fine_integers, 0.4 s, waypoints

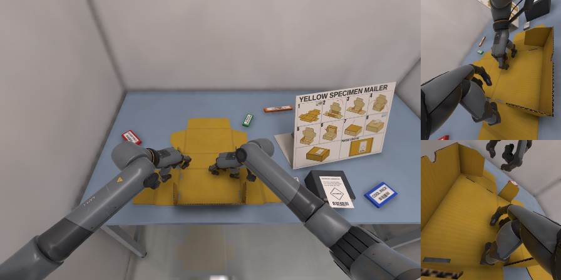R 540 -57 782, 1 0 -100, 33 94 1, 25, tips 17 18 108, 27 75 109, 6 44 75, -13 41 67. L 498 123 873, 3 -3 -100, -73 68 -4, 25, tips 18 -18 107, 27 -75 109, 6 -44 75, -13 -40 67. Base. Head 0 50. Camera 125 0 1494, 64 0 -77, 0 -100 0
54031,-5650,78240,5232,30930,72,2507,1720,1770,10779,2654,7493,10904,560,4361,7464,-1314,4061,6674,49772,12257,87329,-12436,28673,-611,2526,1778,-1772,10740,2655,-7511,10937,560,-4386,7485,-1309,-4011,6668,0,0,0,11,8725

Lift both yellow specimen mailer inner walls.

53919,-5695,77667,5237,30960,-69,2823,1712,1674,10817,2751,8045,11065,560,4418,7548,-1312,4057,6615,50182,13444,88304,-13013,28496,-124,2535,1788,-1767,10733,2653,-7683,11096,560,-4381,7427,-1296,-3985,6701,-7,0,0,5,8725
